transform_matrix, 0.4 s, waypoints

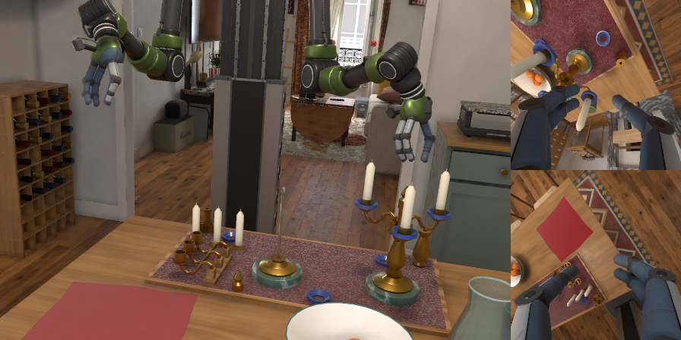R 539 -250 411, 34 -2 -94, -52 -83 -17, 51, tips 0 -35 145, 12 33 146, -12 33 146. L 417 522 316, 31 10 -94, -67 73 -15, 46, tips 0 32 145, 12 -31 147, -12 -31 147. Base. Camera 1687 325 632, -94 -15 -30, -18 98 6
right matrix: 0.780 -0.524 0.341 0.539 -0.550 -0.835 -0.024 -0.250 0.297 -0.169 -0.940 0.411; gripper: 0.051; thumb: 0.000 -0.035 0.145; index: 0.012 0.033 0.146; middle: -0.012 0.033 0.146
left matrix: -0.673 -0.669 0.315 0.417 -0.678 0.729 0.101 0.522 -0.297 -0.145 -0.944 0.316; gripper: 0.046; thumb: 0.000 0.032 0.145; index: 0.012 -0.031 0.147; middle: -0.012 -0.031 0.147
base: 0.000 0.000 0.000

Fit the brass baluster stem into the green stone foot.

right matrix: 0.781 -0.525 0.339 0.539 -0.550 -0.835 -0.025 -0.250 0.296 -0.167 -0.941 0.411
left matrix: -0.795 -0.594 0.122 0.401 -0.582 0.804 0.123 0.579 -0.171 0.026 -0.985 0.310; gripper: 0.047; index: 0.012 -0.032 0.147; middle: -0.012 -0.032 0.147
